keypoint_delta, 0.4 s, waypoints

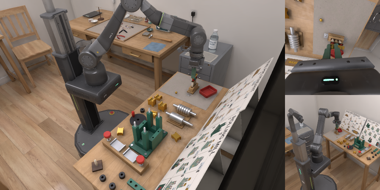R 243 635 908, 0 100 0, 36 0 93, 12. Base. Camera 753, -5 64 77, 100 7 0

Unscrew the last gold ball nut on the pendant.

R501500500491500487507501513 B500500500
